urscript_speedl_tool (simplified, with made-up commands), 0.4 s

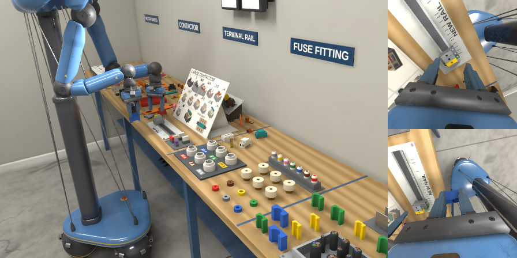R -363 638 1813, 0 100 0, -90 0 -45, 31. L -264 669 1962, -8 100 -5, -95 -6 32, 59. Base. Camera 1623, -3 38 92, 100 8 0

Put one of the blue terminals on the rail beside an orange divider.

right: speedl(in_tool([0.000, 0.000, 0.000, 0.00, 0.00, 0.00]), a=5)
right: rq_move(255)
left: speedl(in_tool([-0.018, 0.021, 0.000, -0.03, 0.07, 0.72]), a=5)
left: rq_move(95)
set_base([0.000, 0.000, 0.000])
